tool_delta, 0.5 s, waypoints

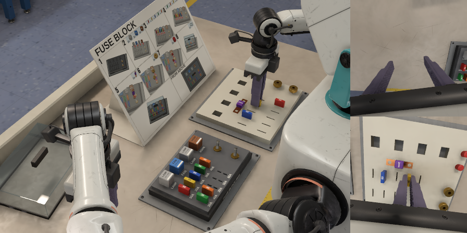R 234 935 1132, 0 100 0, 51 0 86, 8. L -146 807 612, 0 100 0, 33 0 94, 80. Base. Camera 953, 0 66 75, 100 0 0

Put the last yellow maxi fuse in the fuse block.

R498483455500500500492 L500500500 B500500500
